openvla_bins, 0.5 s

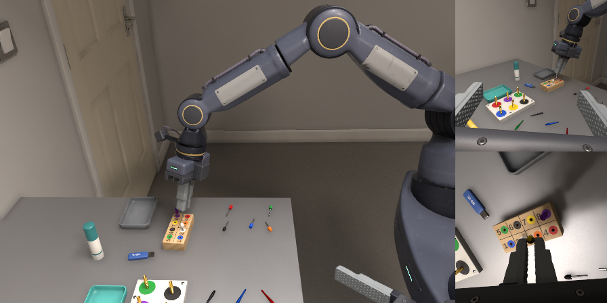R -103 122 888, -15 93 32, 46 -22 86, 8. L 117 188 481, -71 -28 64, 70 -30 65, 110. Camera 647, -4 -85 -53

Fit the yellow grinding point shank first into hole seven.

119 132 127 173 74 141 0 128 128 128 128 128 128 255
